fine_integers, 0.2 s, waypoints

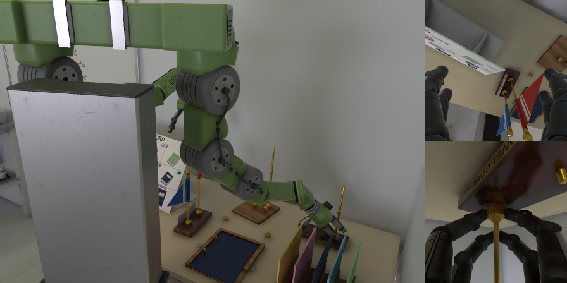R 443 -630 51, 20 -70 -69, 96 28 -1, 19, tips 18 -17 146, 18 18 145, -18 6 146, -18 -3 146. L 636 -19 333, 0 0 -100, 0 -100 0, 126, tips 18 74 147, 18 -74 147, -18 -74 147, -18 74 147. Base. Camera -691 -344 815, 92 15 -36, 17 -98 2
44312,-63028,5055,14526,19404,-6291,1872,1808,-1712,14585,1842,1760,14511,-1842,592,14602,-1842,-342,14641,63569,-1911,33283,-31400,-3,29,12610,1842,7401,14657,1842,-7409,14653,-1842,-7409,14653,-1842,7408,14653,0,0,0

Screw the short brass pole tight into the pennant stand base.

44330,-63013,5120,15316,18948,-6632,412,1839,841,13302,1842,-1665,12688,-1842,-3007,12083,-1842,3260,12005,63588,-1898,33271,-31411,-2,16,12610,1842,7401,14657,1842,-7409,14653,-1842,-7409,14653,-1842,7408,14653,0,14,-1
